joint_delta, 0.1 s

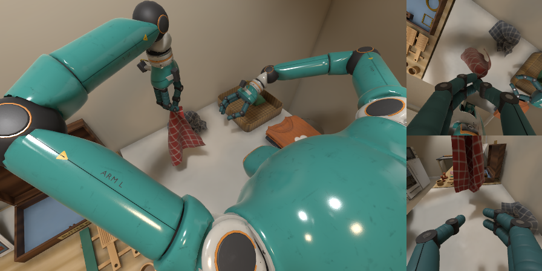R joints 67 71 -70 102 152 -41 4, 447 -89 962, 0 91 -41, 100 0 -1, 31, tips 0 -25 145, 12 23 147, -12 23 147. L joints 128 62 -89 100 -59 91 1, 425 130 1149, 0 0 -100, 47 -88 0, 0, tips 0 6 145, 12 -3 147, -12 -2 146. Torso joints 474. Base. Camera 1 254 1545, 55 -27 -79, -53 -85 -8

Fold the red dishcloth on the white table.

R499499499498500499499501t500500500i500500500m500500500 L524481462506515466737500t500486493i500513493m500511494
